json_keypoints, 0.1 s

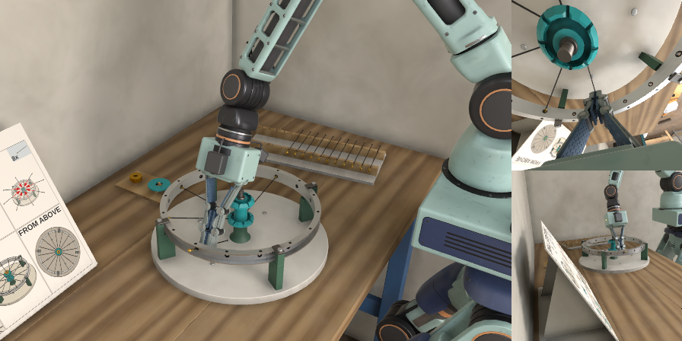R 439 258 82, 0 42 -91, -100 0 1, 0. Base. Camera -59 972 752, 42 -75 -51, -86 -51 3
{"arm": {"points": [440.0, 207.0, 190.8, 449.5, 257.7, 81.9, 429.4, 257.7, 82.1]}, "base": [0.0, 0.0, 0.000]}

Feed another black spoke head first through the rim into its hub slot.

{"arm": {"points": [440.3, 224.6, 203.5, 450.2, 256.8, 87.9, 430.2, 256.8, 87.9]}}
